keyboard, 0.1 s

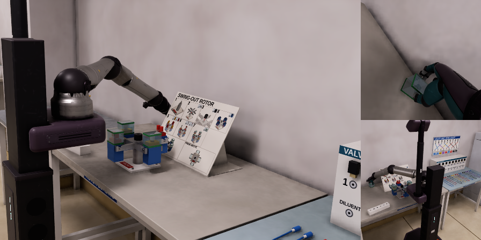R 1 543 2077, 28 96 1, 58 -18 80, 39, tips 15 20 124, 23 75 125, 6 75 125, -10 40 65, -21 39 59. Base. Camera 589, 1 23 97, 100 -3 0

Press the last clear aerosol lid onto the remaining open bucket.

> r2 x17 thumb 0 4 -2 index -1 -3 -1 middle 0 -2 -1 ring 0 0 -1 little 0 0 -1
